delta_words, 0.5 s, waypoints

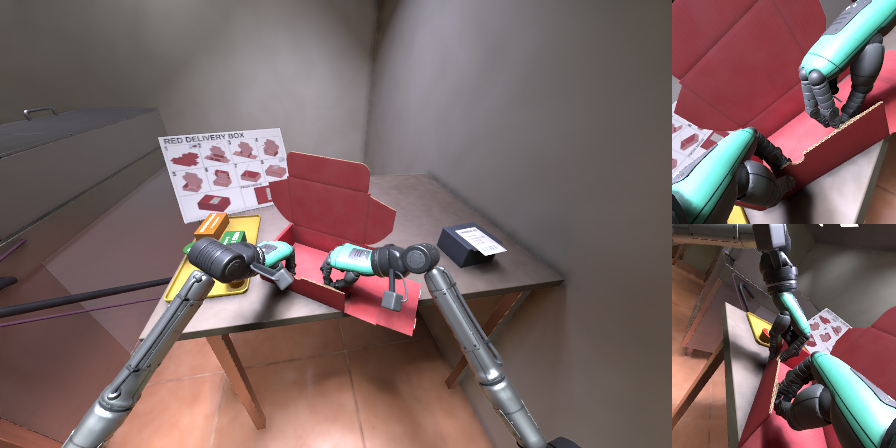R -2 410 353, -35 92 16, -84 -38 38, 0, tips 15 41 124, 23 48 124, 6 49 125, -10 41 60, -22 40 54. L -107 414 375, 7 98 17, -37 19 -91, 0, tips 15 -40 124, 24 -50 126, 6 -51 124, -10 -43 56, -22 -41 51. Base. Head -10 26. Camera 1286, 1 56 83, 100 -3 0

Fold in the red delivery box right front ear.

R right 36 up 1 away 12 tipnear 1 cw 8 tipright 1t501504500i500500500m500500499r500500499l500500500 L left 1 down 14 away 2 tipnear 1 open 1t507460477i492522488m499518489r500500500l501501500 B500500500 E501501
